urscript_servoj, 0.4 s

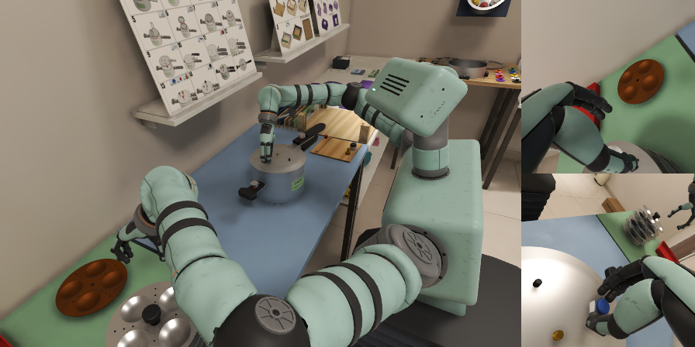R joints 99 63 -71 83 -76 91 90, 545 -146 159, -1 0 -100, -21 98 0, 26, tips 13 19 104, 20 57 105, 5 58 106. L joints 135 97 -111 110 -125 84 -139, 542 383 218, 0 0 -100, -91 -41 0, 59, tips 12 -4 104, 18 -75 105, 3 -76 105. Torso joints 163. Base. Camera 113 610 685, 44 -70 -56, -87 -49 -5
servoj([1.7279, 1.0981, -1.2466, 1.4456, -1.3299, 1.5881, 1.5750]) # right
rq_move(173) # right
set_thumb([0.013, 0.019, 0.104]) # right
set_index([0.020, 0.057, 0.105]) # right
set_middle([0.005, 0.058, 0.106]) # right
servoj([2.3582, 1.6896, -1.9454, 1.9149, -2.1760, 1.4599, -2.4268]) # left
rq_move(68) # left
set_thumb([0.012, -0.004, 0.104]) # left
set_index([0.018, -0.075, 0.105]) # left
set_middle([0.003, -0.076, 0.105]) # left
set_torso([0.163])
set_base([0.000, 0.000, 0.0000])

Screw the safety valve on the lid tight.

servoj([1.9438, 0.8323, -1.5314, 1.0389, -1.5113, 2.2969, 0.3816]) # right
rq_move(147) # right
set_thumb([0.012, 0.016, 0.104]) # right
set_index([0.020, 0.062, 0.105]) # right
set_middle([0.005, 0.062, 0.106]) # right
servoj([2.3593, 1.6913, -1.9453, 1.9169, -2.1768, 1.4611, -2.4269]) # left
rq_move(67) # left
set_thumb([0.012, -0.003, 0.104]) # left
set_index([0.018, -0.076, 0.105]) # left
set_base([0.000, 0.000, -0.0002])
